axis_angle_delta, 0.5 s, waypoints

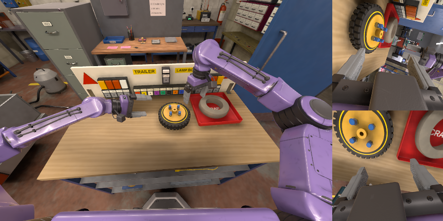R 546 -149 201, 0 0 -100, 46 -89 0, 94. L 511 92 177, 37 -85 -38, 15 -34 93, 94. Base. Head -1 48. Camera 129 -1 569, 67 -1 -74, -1 -100 0

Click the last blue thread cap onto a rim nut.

done
